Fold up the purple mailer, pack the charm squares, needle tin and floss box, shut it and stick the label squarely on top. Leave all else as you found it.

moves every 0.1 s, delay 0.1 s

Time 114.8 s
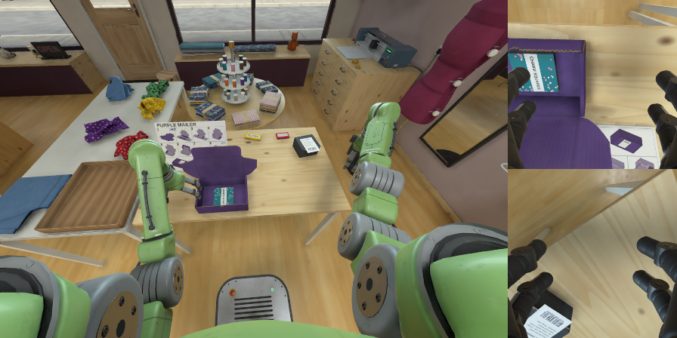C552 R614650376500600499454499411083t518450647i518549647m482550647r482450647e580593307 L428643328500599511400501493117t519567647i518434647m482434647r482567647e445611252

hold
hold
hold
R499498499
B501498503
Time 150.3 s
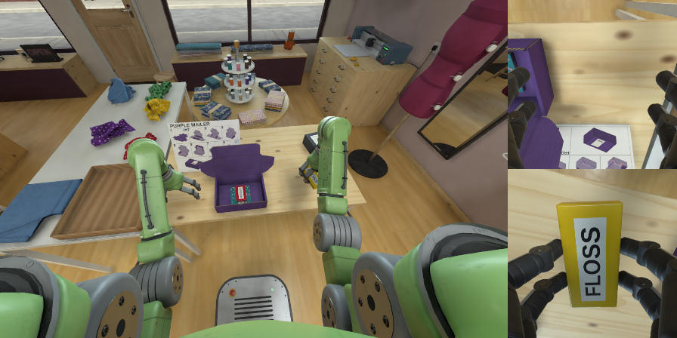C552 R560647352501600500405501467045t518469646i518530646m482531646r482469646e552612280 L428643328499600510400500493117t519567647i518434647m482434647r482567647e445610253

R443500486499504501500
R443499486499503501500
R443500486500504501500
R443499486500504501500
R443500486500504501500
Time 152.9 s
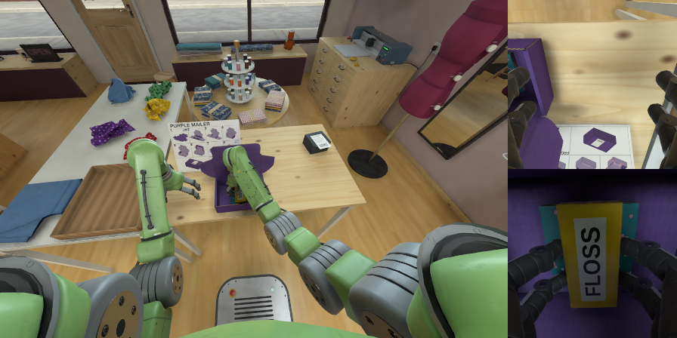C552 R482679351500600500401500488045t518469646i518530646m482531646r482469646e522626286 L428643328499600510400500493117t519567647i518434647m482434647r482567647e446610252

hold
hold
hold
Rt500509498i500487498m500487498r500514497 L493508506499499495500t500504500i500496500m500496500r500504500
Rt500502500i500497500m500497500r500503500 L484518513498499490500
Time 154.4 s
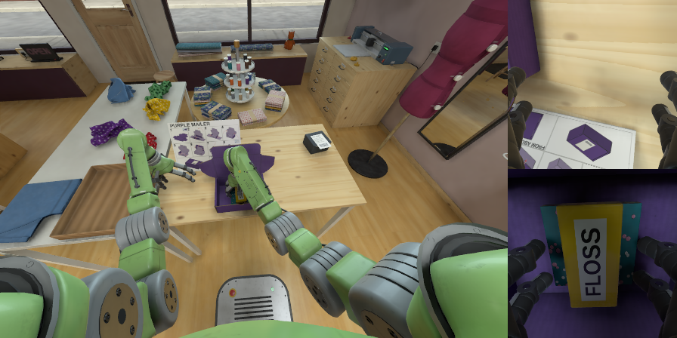C552 R483679351500600500401500488091t518446647i518553647m482553647r482447647e523626285 L415657355526596502404526489125t519571647i518430647m482430647r482571647e430608281

R505517473i500515500m500515500r500485500 L497498535
R503515480m500509499r500491499 L499497532
R502514489t500498500 L512498521
R501512496 L526499508
R501507499 L529499491
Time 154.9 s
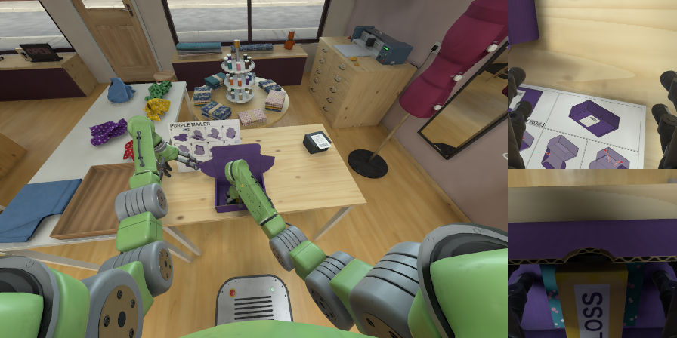C552 R484687341500600500401500488125t518429646i518571647m482570647r482430646e527632276 L416657369526597502404526489125t519571647i518430647m482430647r482571647e427601295

Rm500501500 L523498479
L517500472500500499500
Ri500499500r500500501 L516501470i500499499
Rt500502501 L519500472i500497499
Rr500501501 L524499475i500495498
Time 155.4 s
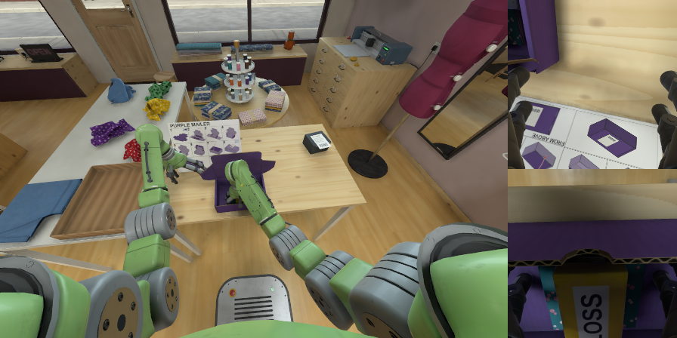C552 R484687342500600500401500488126t518428646i518571647m482570647r482429646e526632277 L427657359526597504404526488122t519571647i518433648m482430647r482571647e434607285

Rm500501500 L528499479i500494498
L531500483i500494498e514507483
L533500492i500494498e512506491
Rm500501500 L532500502i500494498e511502500
Rt500503501e501500500 L529500514i500499500m500494498e508498512
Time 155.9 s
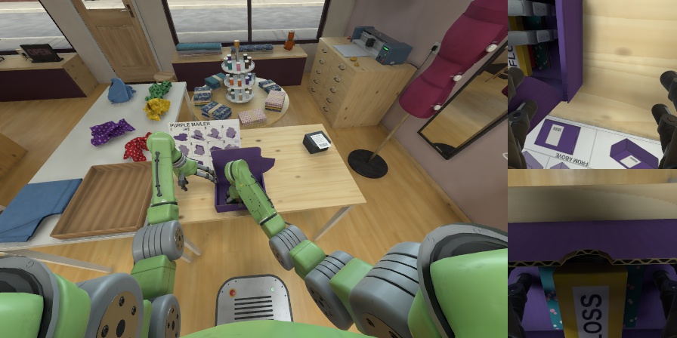C552 R484687342500600501401500488126t518429646i518571646m482570647r482429647e526632278 L441657351526597504404526488126t519571647i518428646m482435649r482571647e441611275

L523499524i500502501m500492497
Rr500501500 L514499530m500491497
L507499531m500492497
Rr500501500 L502499521m500493497
Ri500498501 L501498506
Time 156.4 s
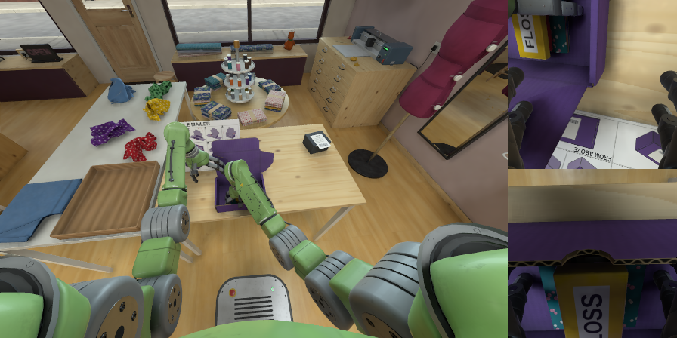C552 R484687342500600501401500488126t519429647i518571646m482571647r482430647e526632277 L449657363526596502404526489126t519571647i518429647m482430647r482571647e443608285

L501499487
Rt499503501 L501499473
L499500464m500498500
L496500460m500499500
L489501454m500501501
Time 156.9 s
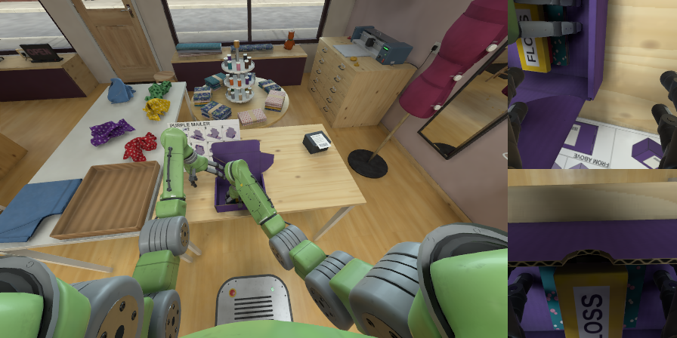C552 R484687342500600501401500489126t518429647i518571646m482571647r482430647e526632277 L448657351526596504404526489126t519571647i518429647m482426645r482571647e444611274

Rt500504501 L485500453m500502501
L488500468m500503501
Ri500497501 L495500487m500503501
hold
hold
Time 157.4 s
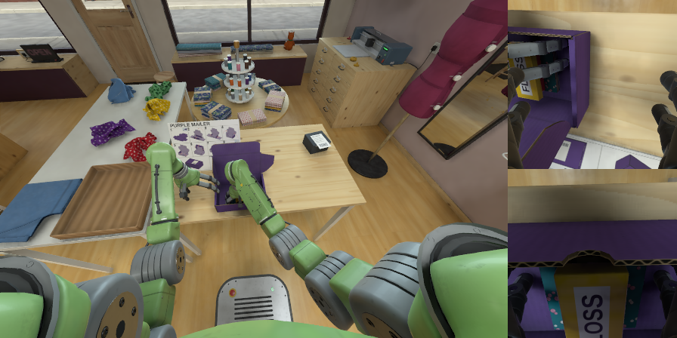C552 R484687342500600501401500488126t518429647i518571646m482571647r482430647e526632278 L444657339526596504404527489126t519571647i518429647m482428646r482571647e444613263

hold
hold
Rm500499500
Ri500496501 L501500499
hold
L501500499
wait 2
R502484498
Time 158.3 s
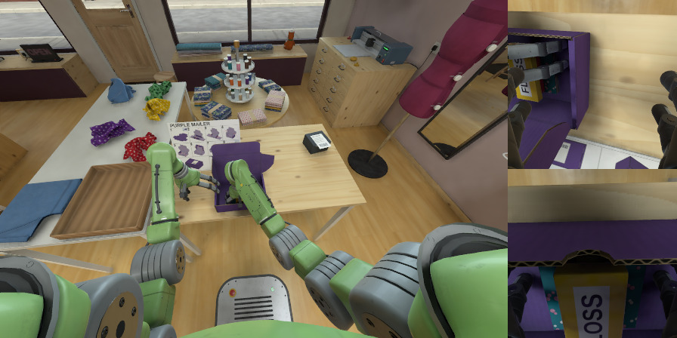C552 R484687342500600501401500488125t518429646i518571646m482571646r482429646e526632277 L444657338526596503404526489126t519571647i518429647m482429647r482571647e444613263

R502462498
R501447500t501500500i500499500
R503447500t500497499i500502499r500499500
R516456502499500501500
R531468505499500503500 L505500499500500501500
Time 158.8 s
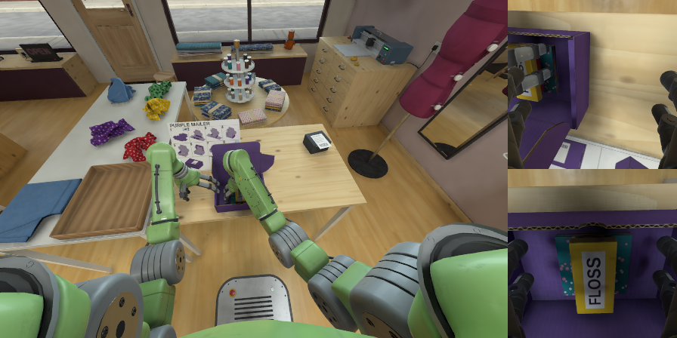C552 R485670341500600501401500488120t519432647i518568647m482570647r482430647e526627278 L444657338526596503404527489126t519571647i518429647m482429647r482571647e444613262

R544482508498500505500i500501500 L523503501500500505500
R551490510499500505500 L544506503499500508500
R555494511499500505500 L556508504499500510500e519507504
R555495510499500505500 L558508504499500511500e521506508
R553495510499500506500 L556508504499500511500
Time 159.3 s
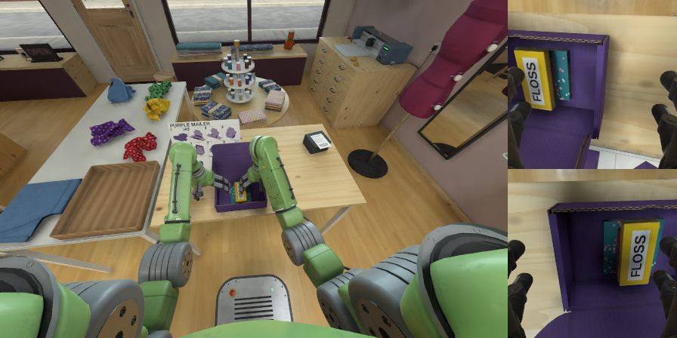C552 R508660346490600499401490488124t518430646i518570646m482570647r482429647e538624278 L461660340515599502402515488126t519571647i518429647m482429647r482571647e451615264

R552495510499500505500 L554510504499500509500
R552496509499500505500 L546518503500500508500
R552496510499500505500 L535526502500500506500
R552496511500500505500 L520535500500500503500
R549495515500500505500 L507541499
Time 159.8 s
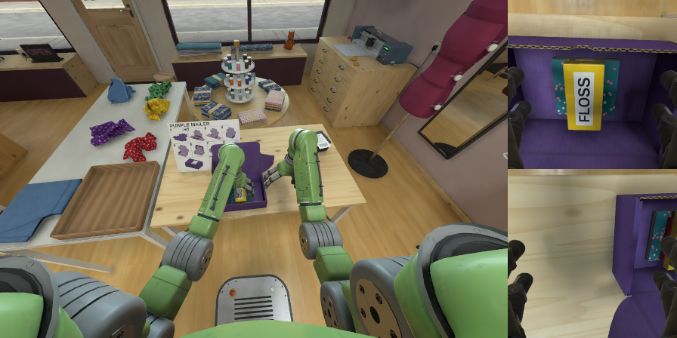C552 R532658351481598497403481488124t518430646i518570646m482570647r482429647e546622280 L482668342500600500401500488126t519571647i518429647m482429647r482571647e459616269

R537496525499500504500 L499542499
R523496538e513474536 L497537499e498511498
R509497547e507472542 L497528499e498511498
R498498551501501500500 L498517500
R492499551 L498509498
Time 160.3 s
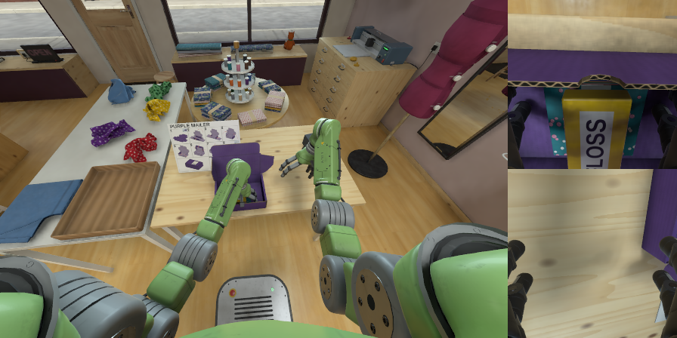C552 R549658367474597495404474488124t518430646i518570647m482570647r482429647e554613295 L484687342499600500401499488126t519571647i518429647m482429647r482571647e460623269

R489497549 Lt500499500i500501500r500499500
R479499529
R471499506 Li500502500m500501500
R473500485
R482499475
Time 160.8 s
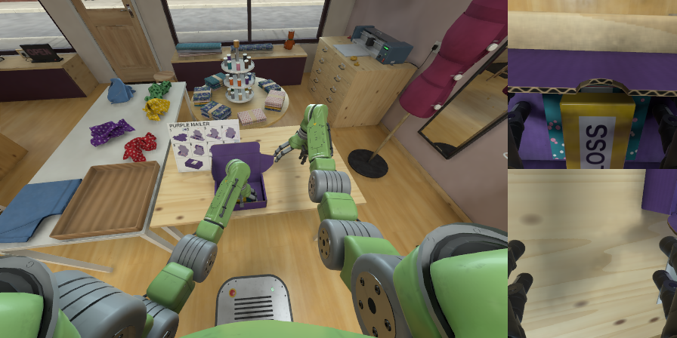C552 R541657384474596495404474489124t518430646i518570647m482570647r482429647e552604310 L484687342500600500401500488126t519572646i518429646m482429646r482571646e460623268

R487501468i500507498 Lt499498501i500502501m500501501r500498501
R488501466i500512497
R484501467i500515496 Lt499497501r500497501
R479500470i500516495 L498506498t499496501
R475500473i500514495 Lr500497501
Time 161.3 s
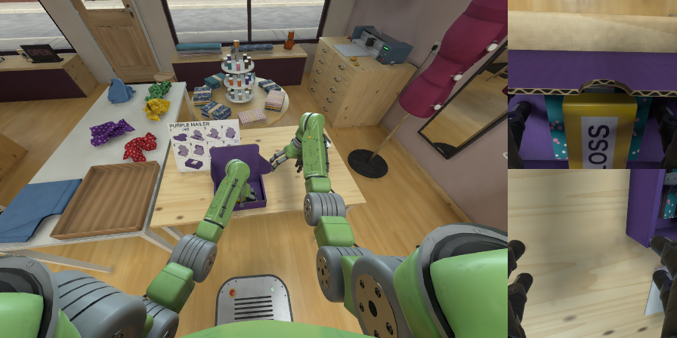C552 R535656370474597498404474489118t518430647i518564649m482570647r482429647e549614297 L484687342500600501401500488126t518572646i518429646m482430647r482572646e459623269

R473500476i500511496 Li500502501r500497501
R470500484i500508497
R468501494i500499500m500503499
R469501507i500494502m500506498 Lt500496501r500496500
R472500517i500493502m500508498 Lt500496502r500496501
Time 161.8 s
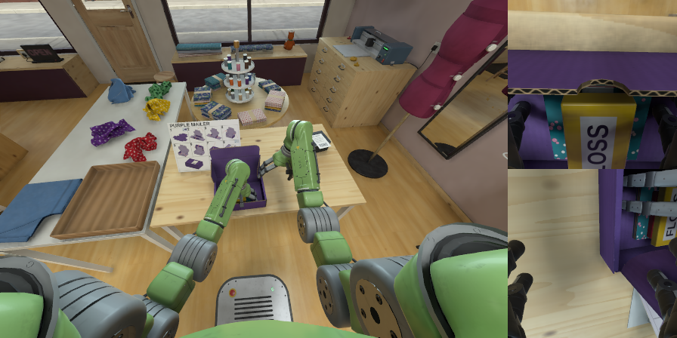C552 R522657361475597497404474489126t518429646i518577644m482565648r482429647e544618289 L484687343500600501401500488126t518571646i518429646m482429647r482571646e460623269

R479499526m500508498 Li500503501
R486499528i500498501m500508498 Lm500502500
R494499519 Lt499496501
R499499505m500505498 Lr500498501
R503499488
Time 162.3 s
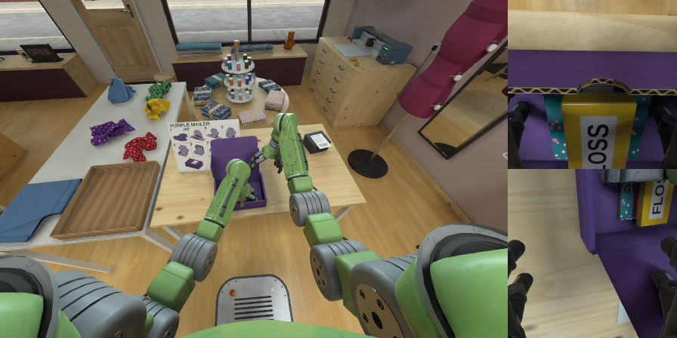C552 R513657371475597496404474489125t518430646i518571646m482571647r482429647e539614300 L484687342500600500401500488126t519571647i518429646m482429646r482570646e460623269

R506499475m500504498 Lt499495501
R509500466 Li500504502
R513500462m500501499 Lm500502501r500498501
R521501458
R526501458m500499500e512503460 Le499503499
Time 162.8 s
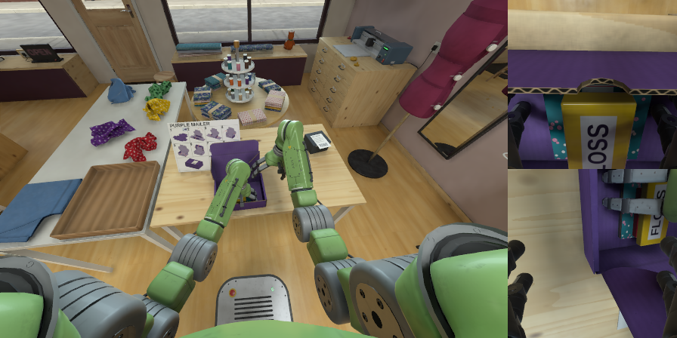C552 R516656360474597498404474489125t518430646i518571647m482574645r482429647e542619288 L484687343500600500401500488125t518570647i518429647m482430646r482570647e460623269

R519500472m500497501 Lt500497501m500501501
R508500488 Lr500499500
Rm500497501
Li500504501
Lt501497501
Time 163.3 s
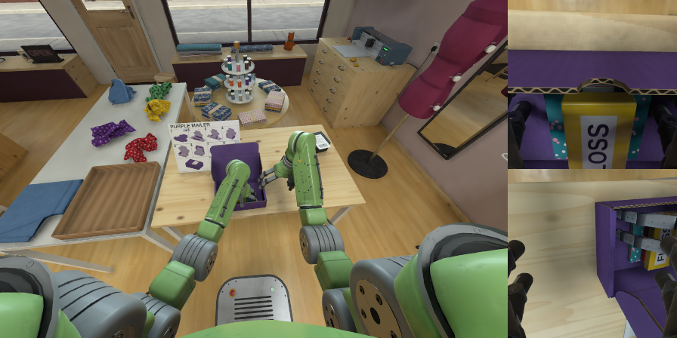C552 R524658348474597497404474489125t518429646i518571647m482571646r482429647e545622277 L484688343500600500401500488125t518570647i518429647m482430647r482570647e460624269

Lr500499501
R499500499 Lt501498501
Li500504501
hold
Lt500498501i500504501r500499500
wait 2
R499501501502492500500t500506500i500494500m500493500r500506500 L498484497t500502501i500500501m500496500r500504500
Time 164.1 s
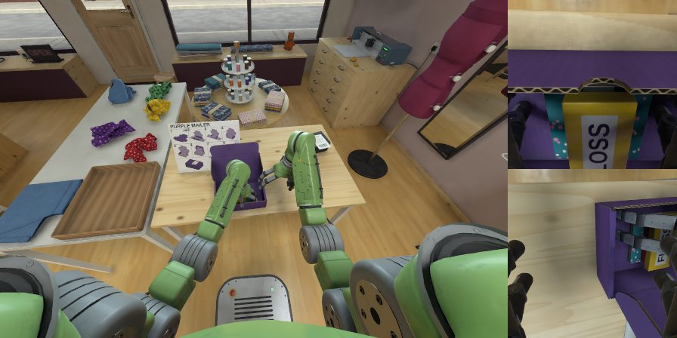C552 R523658348474597497404474489125t518429646i518571647m482571646r482429647e545622277 L484688343500600501401500488124t518570647i518430647m482430647r482570647e460624269

R498502503505484501500t500511500i500489500m500488500r500511500 L497462496t500503501i500499502
R497502503506481501500t500511500i500488500m500487500r500512500 L498444499500499500500t500504499i500496500
R498502501506481501500t500508500i500489500m500489500r500511500 L498443498500500500500i500497499
R498502501506480501500t500505500i500495500m500494500r500504500 L499444497502505502500i500498499
R498503502505480500500t500504500i500495500m500496500r500504500 L499449496504511504500
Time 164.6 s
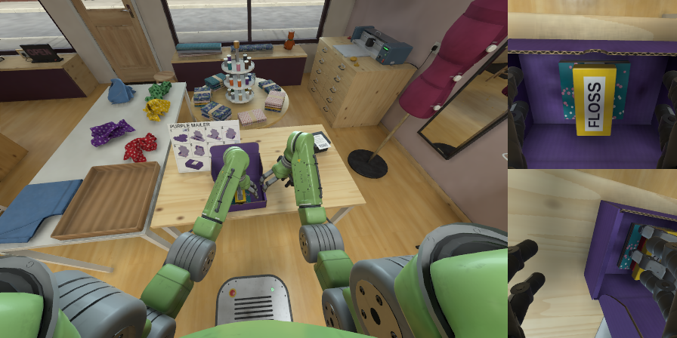C552 R522659349474596497413475457096t518443647i518556647m482554646r482444647e545621277 L484664341499600502401499490126t518574647i518427647m482426647r482574647e460616268

R498502502505481500500t500497501i500494501m500493501r500506501 L499457496506515505500
R498502503506481501500t500510501i500475499m500476499r500525499 L499465497506517505500
R498503502506481501500t500501500i500499500m500501500r500501500 L500470497506518505500
R498503502506481501500t500509499i500494499m500495500r500507499 L500471496507518505500
R498502502505481501500t500498499i500512500m500513500r500489500 L500472496507518505500
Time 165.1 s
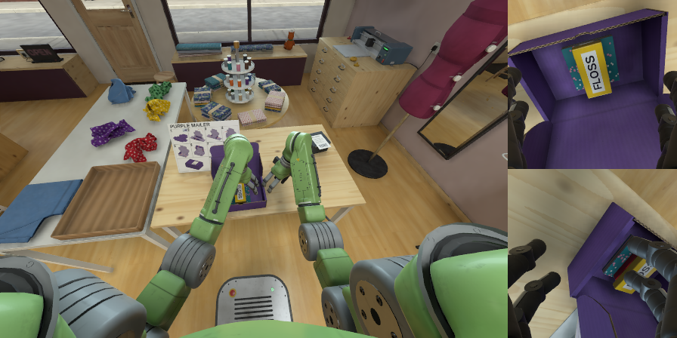C552 R522661351474596497431479430079t518448647i518544647m482544647r482456647e545620278 L484648340493599514402491516126t518574647i518426647m482426647r482574647e461612265

R498502502505481501500 L500472496507518506500
R498502502506481501500 L500473496507517506500
R498503502506480501500 L500472496507517505500
R498502502506480500500t500499500 L500472496506517505500
R498502502506481500500 L500473497506518505500
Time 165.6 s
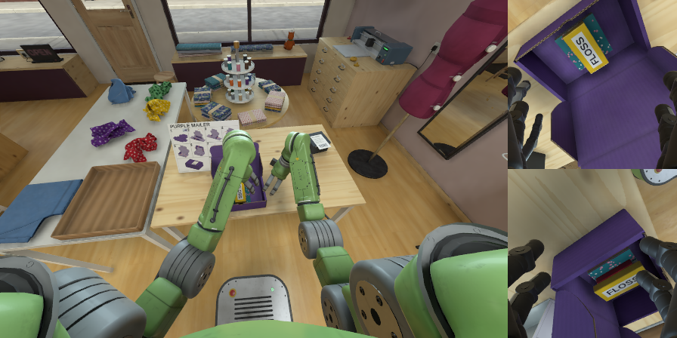C552 R521663353473596497464487408089t518447647i518552647m482553647r482448647e544619280 L484632339491595530414477546126t518574647i518426647m482426647r482574647e461612261

R497502502505481501500 L500473499507518506500
R497503502505481501500 L501473501507517506500
R498502503506481501500 L501474507506517506500
R498503502506481501500 L501475513505517507500
R496506502505482501500 L503476520504517508500
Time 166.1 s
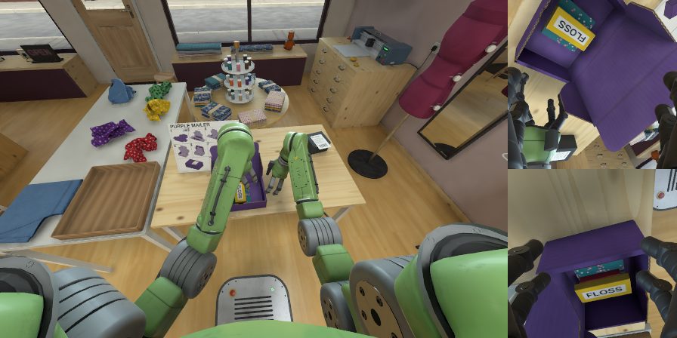C552 R520664354473596497494495400089t518447647i518552647m482553647r482448647e544619281 L485619342493590542433464565126t518574647i518426647m482426647r482574647e462612261

R494511502505483500500 L504478527503517509500
R493516500503489500500 L504478532503517510500
R493519499 L504479535503517510500
R495518498 L505478535503517510500
R497514498 L504479536504517509500
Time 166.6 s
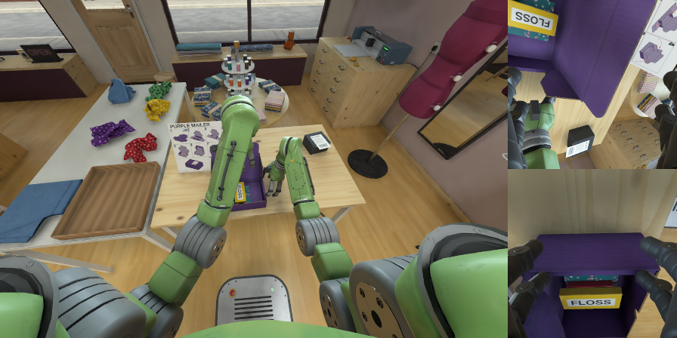C552 R516671355473596496514500401089t518447647i518552647m482553647r482448647e543620281 L487608357492587548463452580126t518574647i518426647m482426647r482574647e467607274

R499512497r500498500 L503481540504516509500
R499512497m500499501 L501485547503514508500
Rr500498500 L497492553502509505500
L493500555
Rm500499502 L492510548502501500500
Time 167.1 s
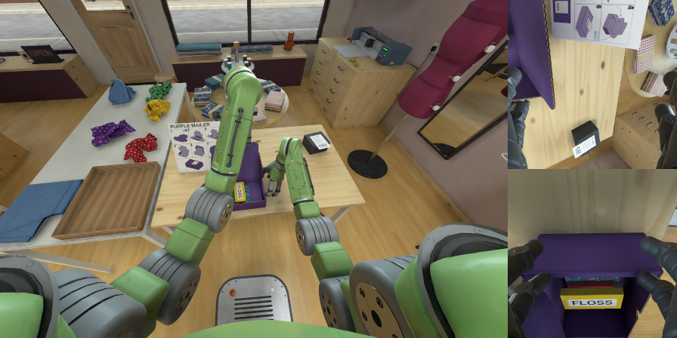C552 R516672356471596497514501401089t518447647i518552647m482554645r482449646e543621283 L487601381492585553489447584126t518574647i518426647m482426647r482574647e471600293

Rm500498502 L494518538
Rr500496501 L496529519
L498535503
Rm500497503r500495501 L499526496
hold
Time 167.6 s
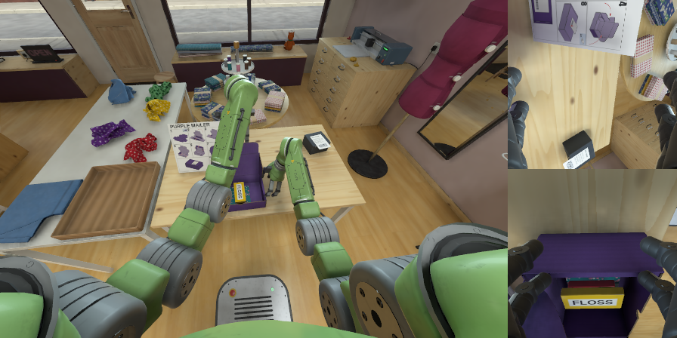C552 R516671356471596496514501401089t518447647i518552647m482554646r482449646e543621282 L485613393492584554489446583126t518574647i518426647m482426647r482574647e470601299

Rr500495501
Rm500497502
Rr500494501
Rr500494500
Rm500497501 L498501501
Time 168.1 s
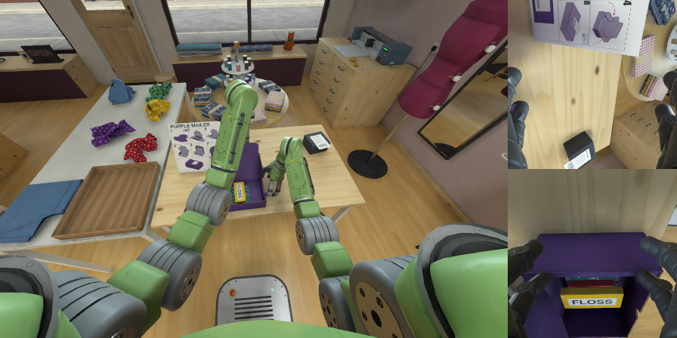C552 R516671356471596496514500401089t518447647i518552647m482554647r482449647e543621283 L485614393492584554489445583126t518574647i518426647m482426647r482574647e469603298

Rr500493500 L498501502
hold
Rm500497501r500493500
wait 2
Rr500492500 L500501480497500499500
L503503459493500499500
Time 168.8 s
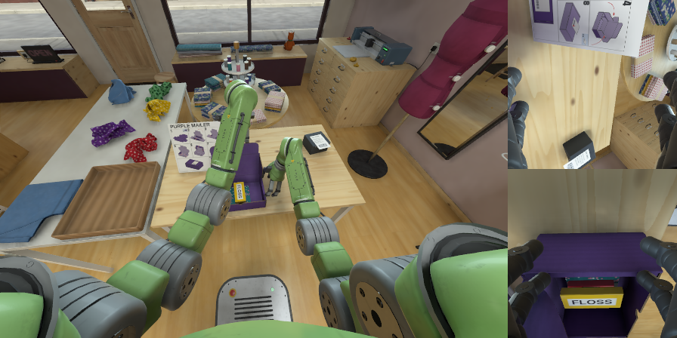C552 R516671356471596496514500401089t518447647i518552647m482553646r482448647e543621283 L485614394492584554489445583126t518574647i518426647m482426647r482574647e469603298

L505508449491501499500
Rr500491499 L505513451489501498500
L504521454488500498500
L504527457487500499500m500499499
L504532460487500499500i500498499
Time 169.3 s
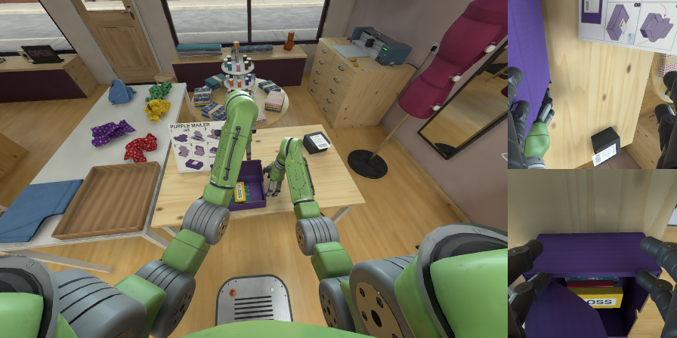C552 R516671356471596496514500401089t518447647i518552647m482553646r482445646e543621283 L488621368495591541488459590126t518574647i518427647m482427648r482574647e468609284

L504536462487500498500
Rm500496502 L504540466488500498500m500497498
Rr500495500 L503543470488500499500i500497499
L503545474489500499500i500496499m500497499
L502547476490500499500i500496498
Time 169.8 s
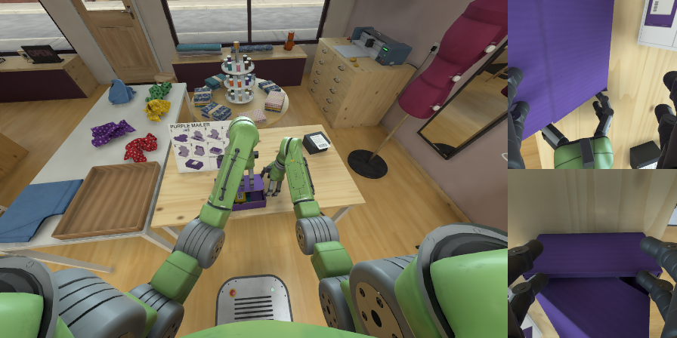C552 R516671356471596496514500401089t518447647i518552647m482553646r482445646e543621283 L490638352497597523487476596126t518574646i518427647m482427646r482574647e465614275

L502547477492500499500m500500501
Rr500496501 L502546479494500499500
L501537488498500499500i500499500
Rr500497501 L499527498502500500500i500502501m500501500
Rr500497500 L498521503505500500500
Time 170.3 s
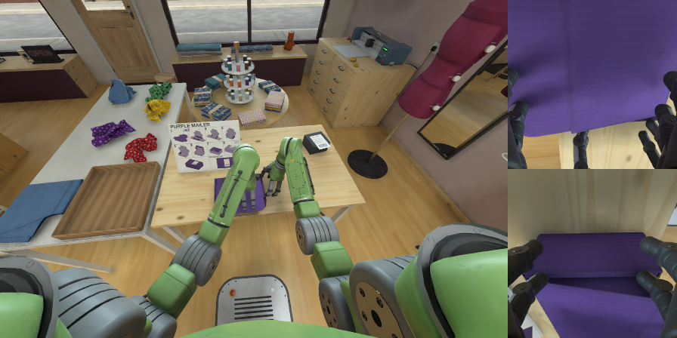C552 R516671356471596496514500401089t518447647i518552647m482553647r482445647e543621283 L492661341498599511487489598126t518574646i518424645m482425647r482574647e462622267

L499520504508500501500
Rr500498500 L499518500511500501500
L500516496513500502500i500502501
L500516493514500502500m500503501
L500519492514500502500
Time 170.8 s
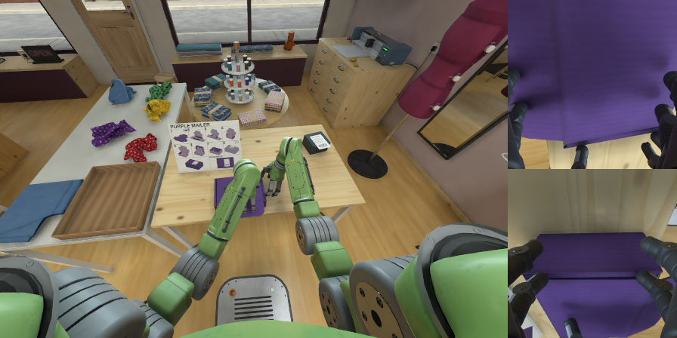C552 R516671356471596496514500401089t518447647i518552647m482553647r482445646e543621283 L492669342497597525487475596126t518574646i518426646m482426646r482574647e460630260

Rr500499501 L500519492515500502500
L499517493515500502500
L499511496510500501500m500501501
Rr500500501 L499505500i500502501
Rr500501500 L499493504499500499500i500503501
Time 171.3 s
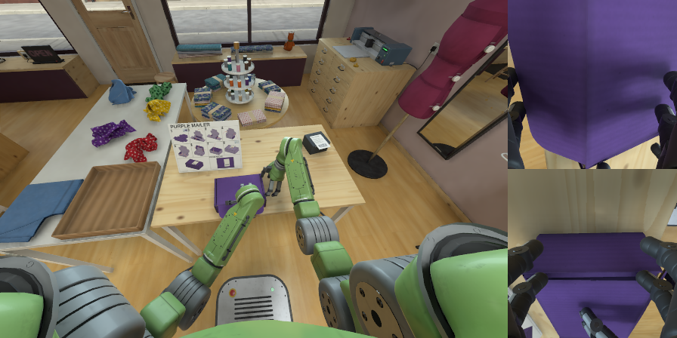C552 R516671356471596496514500401089t518447647i518552647m482553647r482445647e543621284 L492677338494589545488455589126t518574646i518424646m482425646r482574647e455636247

L499485506496500499500
Rr500501500 L499480507494500499500i500505502m500505502
Rr500502500 L498481507493500499500
L498482512495500499500i500507503m500507503
L497484517497499500500
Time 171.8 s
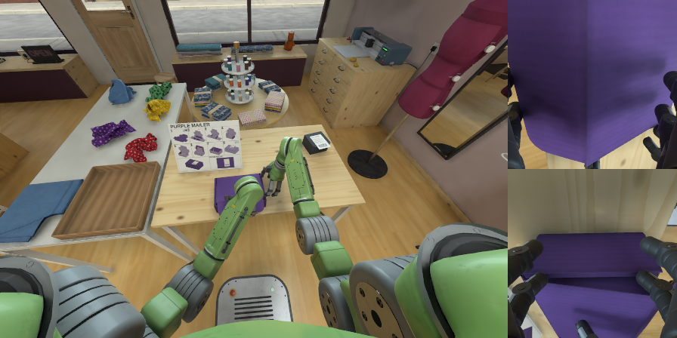C552 R516671356471596496514500401089t518447647i518552647m482553647r482445646e543621284 L492670339495592538488462592126t518574646i518423645m482423645r482574647e457634252

Rr500503501 L497485521497499500500i500508503m500508503
L496487521496500499500i500508503
L497489521495500499500i500508503m500508503
Rr500504501 L497490521496500499500
L497492519501500500500
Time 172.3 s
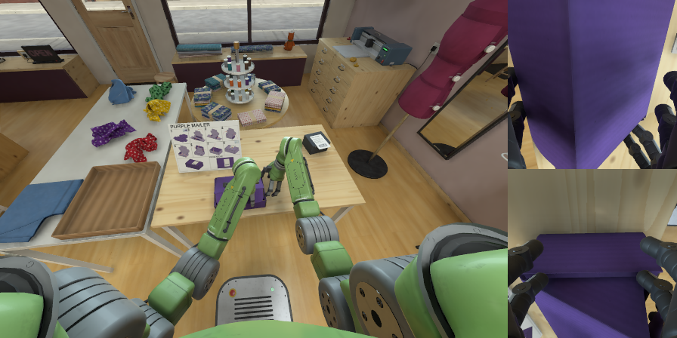C552 R516671356471596496514500401089t518447647i518552647m482553647r482446646e543621283 L491664347496595531488469594126t518574646i518427647m482427647r482574647e461629263

L497494517505500500500m500504501
L497496515507499501500i500504501m500503501
L497495514508499501500i500503501
L498491512510500501500i500502501m500501501
Rr500504502 L498488510511500501500i500501501m500501500
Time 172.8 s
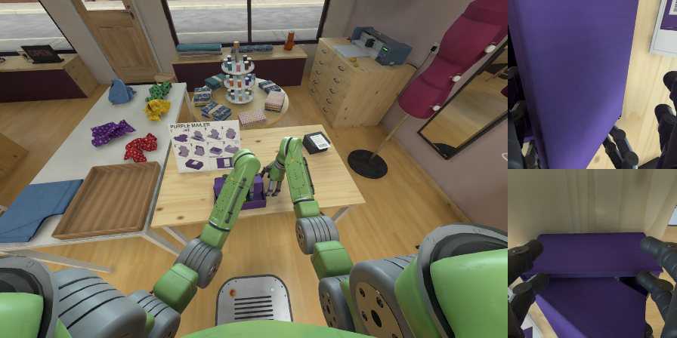C552 R516671356471596496514500401089t518447647i518552647m482554647r482446646e543621283 L490660356495592538488462592126t518574647i518429647m482428648r482574647e462628266

L498491507508500501500i500501501m500501500
Rm500495502 L499497501
Rm500495501 L501503489495500499500i500501500m500501500
Rr500505501 L503506478489500498500m500499500
Rm500494501 L503501473488500498500m500499500
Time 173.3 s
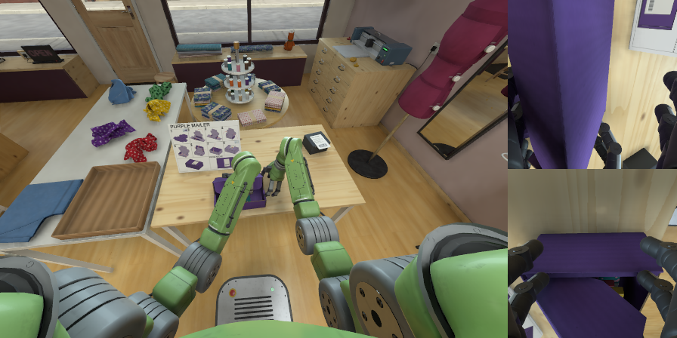C552 R516671356471596496514500401089t518447647i518552647m482554647r482446647e543621283 L490658355495591542488458590126t518574646i518428647m482428647r482574647e462628265

L502492472489500499500m500499500
L502481472491500499500i500499500m500499500
L503476474494500499500
Rm500493502 L502482483496500500500i500498499
hold
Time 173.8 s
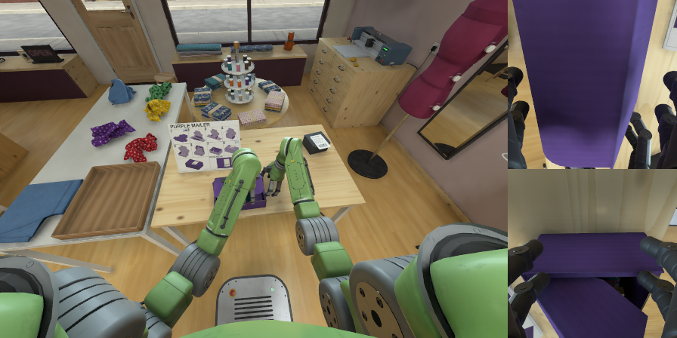C552 R516671356471596497514501401089t518447647i518552647m482554646r482447647e543621283 L492652342497596529487471595126t518574646i518427647m482426647r482574647e462624262

Rm500493502
hold
Rm500492502r500505500 L499498500t500497500i500503500m500503500r500497500
L499487501t500491500i500509500m500508500r500491500
L500475504t500488500i500512500m500511500r500489500
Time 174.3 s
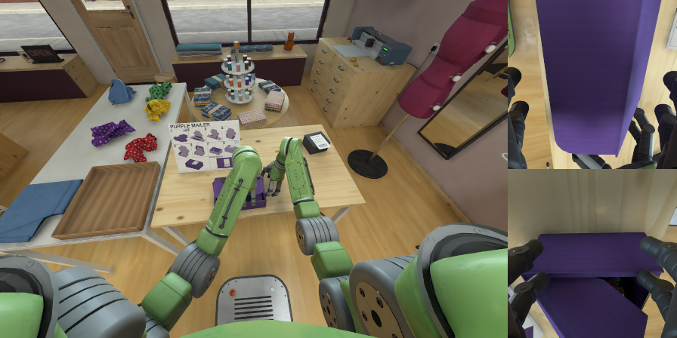C552 R516671356471596496514500401089t518447647i518552647m482554646r482447647e543621283 L492650341496596527487473595126t518573647i518427647m482427647r482573647e462623262

L499469508t500489500i500512500m500510499r500489499
Rm500491502r500506501 L498473512t500493500i500511500m500510499r500490499
L497487518t500495500i500505500m500509500r500491500
L496503521t500495500i500505500m500505500r500495500
L497519512499500500500t500498500i500501500m500501500r500498500
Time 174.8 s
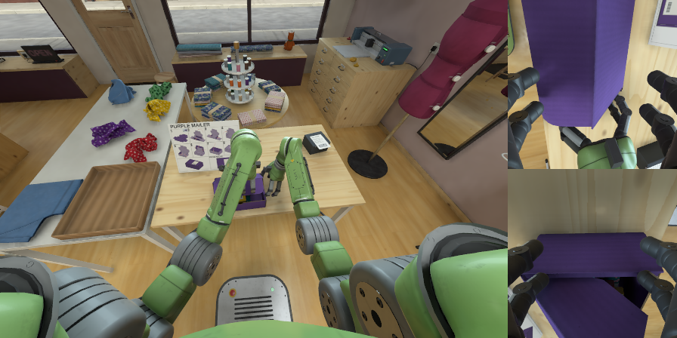C552 R516671356471596496514500401089t518447647i518552647m482554646r482446646e543621283 L491638346496596527487473595098t518558647i518444647m482443647r482556646e464616269

Rm500491502 L499529501498500499500t500496501i500516500m500515500r500485500
L500533494498500499500t500502500i500502500m500502500r500499500
Rm500490502 L500531493t500499500i500501500m500501500r500499500
Rr500507502 L499526497499500500500t500499499i500494500m500496500r500506500
L499521502i500496500m500497500
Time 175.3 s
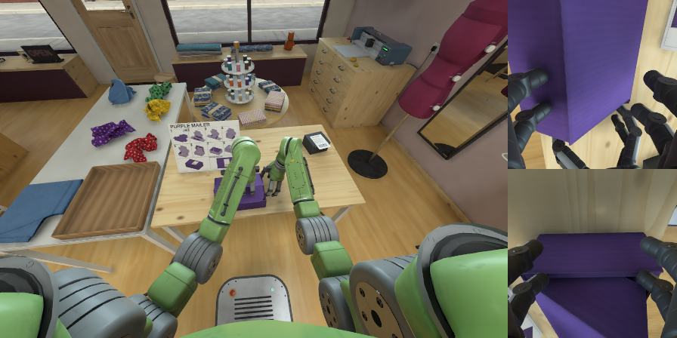C552 R516671356471596496514500401089t518447647i518552647m482554646r482446646e543621283 L491651347497597524487476596090t518555647i518450647m482449647r482550647e463621268

Rm500490502 L498517506499500500500
L498516507499500500500
Rr500508501 L498516506498500499500i500503500m500504500
L499518503496500499500i500505500m500506500
Rr500509501 L499518501496500499500i500507501m500508501
